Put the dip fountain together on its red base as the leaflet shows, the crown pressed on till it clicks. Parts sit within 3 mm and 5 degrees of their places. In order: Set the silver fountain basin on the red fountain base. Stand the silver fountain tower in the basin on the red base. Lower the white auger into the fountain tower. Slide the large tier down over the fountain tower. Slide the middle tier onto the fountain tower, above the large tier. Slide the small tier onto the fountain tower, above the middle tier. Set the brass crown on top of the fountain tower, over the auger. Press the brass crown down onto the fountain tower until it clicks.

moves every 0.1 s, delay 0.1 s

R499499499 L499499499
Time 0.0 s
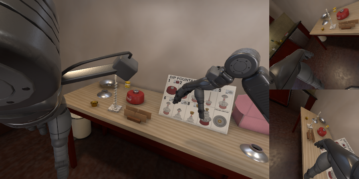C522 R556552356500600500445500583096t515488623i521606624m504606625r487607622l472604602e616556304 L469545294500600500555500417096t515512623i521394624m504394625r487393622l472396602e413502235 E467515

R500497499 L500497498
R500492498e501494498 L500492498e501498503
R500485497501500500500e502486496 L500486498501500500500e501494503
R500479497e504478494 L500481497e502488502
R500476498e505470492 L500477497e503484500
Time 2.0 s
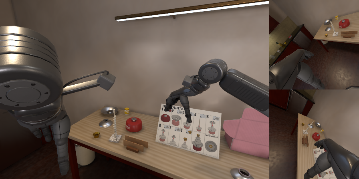C515 R545556371500600500444500583096t515488623i521606624m504606625r487607622l472604602e612541306 L458548310500600500556500417096t515512623i521394624m504394625r487393622l472396602e405513247 E467515

R498478500e500475498 L499479500e502481502
R499480500e501478499 L499481500e501482502
R499484500e502484500 L499485499499500500500e500484503
R499490499 L499491499e500490503
Le500497503
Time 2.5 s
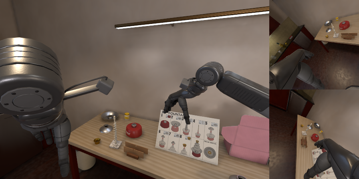C514 R544558373500600500444500583096t515488623i521606624m504606625r487607622l472604602e612542307 L458550311500600500556500417096t515512623i521394624m504394625r487393622l472396602e404515249 E467515

R499499499 L499499499
hold
hold
hold
hold
E488505
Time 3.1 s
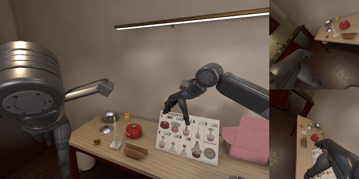C514 R544558373500600500444500583096t515488623i521606624m504606625r487607622l472604602e612542307 L458550311500600500556500417096t515512623i521394624m504394625r487393622l472396602e404516249 E467515

E462514
E428527
E401537
E390541
E400538
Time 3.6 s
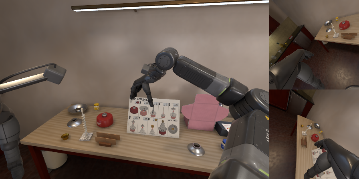C521 R497556379500600500421500562096t515488623i521606624m504606625r487607622l472604602e582539338 L434548294500600500579500438096t515512623i521394624m504394625r487393622l472396602e402513219 E449522

E427528
hold
hold
hold
hold
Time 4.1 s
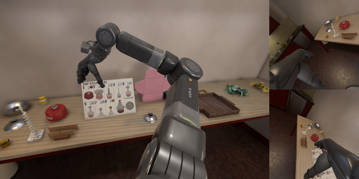C528 R451553371500600500406500534096t515488623i521606624m504606625r487607622l472604602e544537358 L417545270500600500594500465096t515512623i521394624m504394625r487393622l472396602e410510189 E431529

hold
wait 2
B501499497
B506498489
B512496477
B518493465
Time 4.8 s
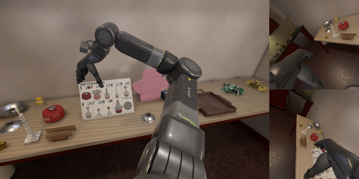C528 R450553371500600500406499534096t515488623i521606624m504606625r487607622l472604602e543537359 L417545270500600500594500466096t515512623i521394624m504394625r487393622l472396602e409510190 E431529

B523491454
B528489444
B532487437
B535485432
B537484426
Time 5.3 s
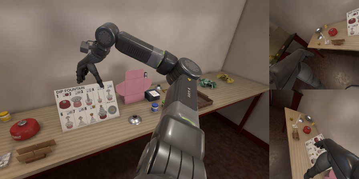C528 R450553372500600500406500534096t515488623i521606624m504606625r487607622l472604602e544537359 L417545271500600500594500466096t515512623i521394624m504394625r487393622l472396602e410510190 E431529

B538484424
B537484425
B537484426
B534486431
B531487437
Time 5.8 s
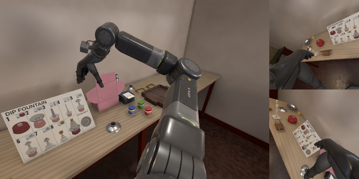C528 R451553371500600500406500534096t515488623i521606624m504606625r487607622l472604602e543537358 L417545270500600500594499466096t515512623i521394624m504394625r487393622l472396602e414510186 E431529

B527489445
R502497497500500500500 B524490453
B519493463
B513495475
R501499497 B506498488
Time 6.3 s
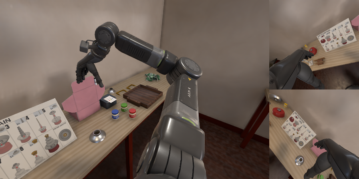C528 R450553371500600500406500534096t515488623i521606624m504606625r487607622l472604602e545536357 L417545270500600499594499466096t515512623i521394624m504394625r487393622l472396602e411510188 E431529

hold
hold
hold
hold
hold
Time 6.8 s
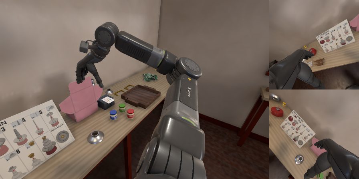C528 R450553371500600500406500534096t515488623i521606624m504606625r487607622l472604602e544536359 L417545270500600500594500466096t515512623i521394624m504394625r487393622l472396602e410510189 E431529

E502500
E516503
E542508
E574515
E605521
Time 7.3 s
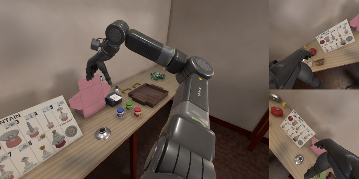C530 R472552377500600500412500548096t515488623i521606624m504606625r487607622l472604602e562536351 L424544283500600500588500452096t515512623i521394624m504394625r487393622l472396602e405510203 E440530

E630526
E646529
L499499499 E655531
E652530
E640528
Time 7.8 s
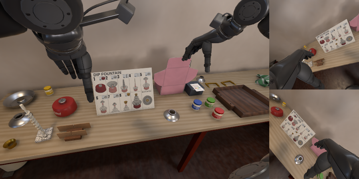C539 R584550359500600500470500596096t515488623i521606624m504606625r487607622l472604602e630533276 L483542324500600499529500404096t515512623i521394624m504394625r487393622l472396602e414507281 E484539

E618524
E589518
E555511
hold
hold
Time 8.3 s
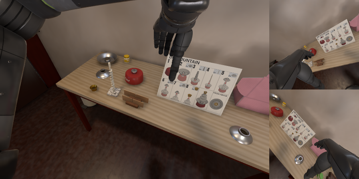C544 R632548310500600500516500599096t515488623i521606624m504606625r487607622l472604602e636531216 L527540324500600500483500401096t515512623i521394624m504394625r487393622l472396602e446505316 E511545

hold
hold
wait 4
Li501500500m501500500r500516501l500505502
Li502500500r500543492l502529507
Lm502500500r502563465l506558492
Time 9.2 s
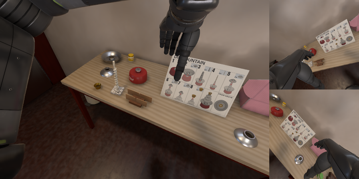C544 R633548309500600500518500598096t515488623i521606624m504606625r487607622l472604602e636531214 L528540324500600500482500402096t515512623i522395624m505394625r487411622l472404606e447505317 E511545

Li502500500r503549448l507559464
Lr503524456l505535455
Lr501504479l502509465
Ll500500488
Lr500499496l501500495
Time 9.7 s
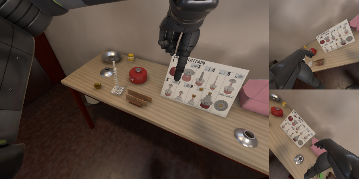C544 R633548309500600500518500598096t515488623i521606624m504606625r487607622l472604602e636531214 L528540324500600500482500402096t515512623i524395624m506394625r490460570l479462562e447505317 E511545

Lr500500498 B502502499
Lr500500498 B507507496
Lr500500498 B513513493
Ll500499499 B520519490
B526525488
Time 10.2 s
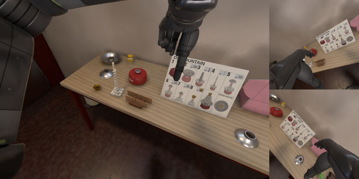C544 R632548309500600500518500598096t515488623i521606624m504606625r487607622l472604602e635531216 L527540325500600500482500402096t515512623i524395624m506394625r490460566l479461560e445505319 E511545

B531530485
B535534483
B539537480
B543540478
B546544477
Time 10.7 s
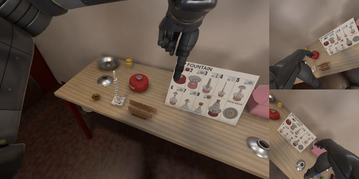C544 R633548309500600500518500598096t515488623i521606624m504606625r487607622l472604602e636531215 L528540324500600500482500402096t515512623i524395624m506394625r490460566l479461560e446505318 E511545

B549546476
B550547475
B550547475
B550547476
B550547476
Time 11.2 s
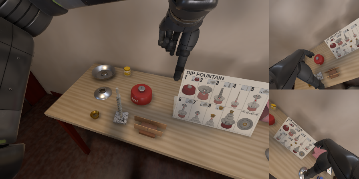C544 R633548309500600500518500598096t515488623i521606624m504606625r487607622l472604602e637531214 L528540324500600500482500402096t515512623i524395624m506394625r490460566l479461560e447505317 E511545

B548545476
B545542477
B542540479
B538537481
B533532484
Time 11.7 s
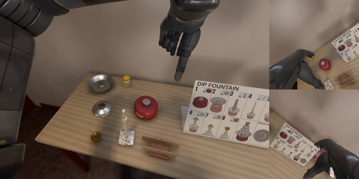C544 R633548309500600500518500598096t515488623i521606624m504606625r487607622l472604602e637532213 L528540324500600499482499402096t515512623i524395624m506394625r490460566l479461560e448505316 E511545

B529527486
B523522488
B517517491
B511511494
B505505497
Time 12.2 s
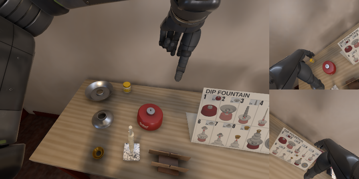C544 R633548308500600500518500598096t515488623i521606624m504606625r487607622l472604602e637532213 L528540324500600499482499402096t515512623i524395624m506394625r490460566l479461560e448505316 E511545

hold
hold
hold
hold
hold
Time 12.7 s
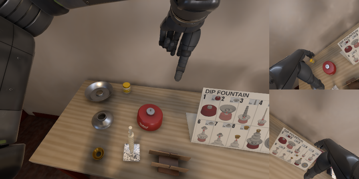C544 R633548309500600500518500598096t515488623i521606624m504606625r487607622l472604602e636531215 L528540324500600500482500402096t515512623i524395624m506394625r490460566l479461560e446505317 E511545

hold
hold
hold
L492508508t500499500i500503501m500501500e490497498
L483518518t500494501i500510501m500507500e479501500
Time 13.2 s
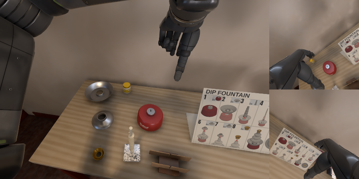C544 R633548309500600500518500598096t515488623i521606624m504606625r487607622l472604602e636531214 L527541325500600500482500402096t515512623i524395624m506394625r490460566l479461560e445505317 E511545

L475526527t500489501i500515501m500512500
L471530532500499500500t500486501m500512500
L469533535500498500500t500494500i500503499m500505500
L469533534500497500500t500495500i500501500m500505500
L469533533500497500500t500490501i500505501m500506500r500500499l500500499
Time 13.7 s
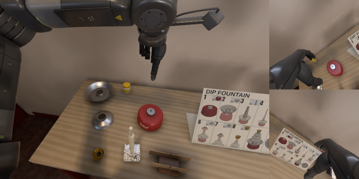C544 R633548309500600500518500598096t515488623i521606624m504606625r487607622l472604602e636531214 L513557341500600499485499401076t515499624i524409625m506406625r490460566l479461560e430515320 E511545

L468532532500497500500t500498500i500501500m500502500r499500500l500501500
L468532531500497500500m500501500e472530503
L467532531501497499500r500500501l500500501e474528500
L466533532501496500500
L466532531500496500500
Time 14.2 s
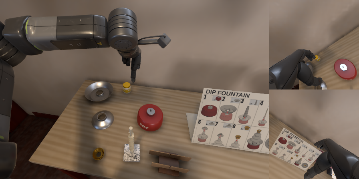C544 R633548309500600500518500598096t515488623i521606624m504606625r487607622l472604602e636531214 L496574357500600500490500400072t515497624i524410625m506410625r490460566l479461560e415528320 E511545

L467531530500497500500
L467531530501497500500
L467532530501497500500
L466532530500497500500
L465532529500497500500
